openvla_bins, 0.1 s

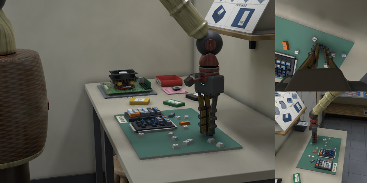R 233 119 1444, 3 97 23, 54 17 -82, 15. Base. Camera 483, -3 -97 -23

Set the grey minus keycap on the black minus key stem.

118 121 132 128 111 124 25 128 128 128
